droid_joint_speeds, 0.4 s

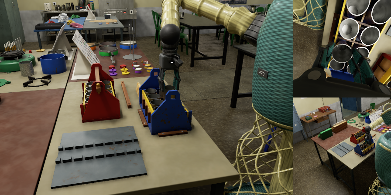R joints 122 56 55 136 97 73 -16, 512 -207 936, 0 -1 -100, 100 0 0, 54. Torso joints 607. Base. Camera 808 785 1337, -17 -90 -41, -98 20 -1

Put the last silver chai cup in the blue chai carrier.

[-0.01, 0.00, -0.01, 0.00, -0.01, -0.01, 0.01, 0.56, 0.000, 0.000, 0.000, 0.000]
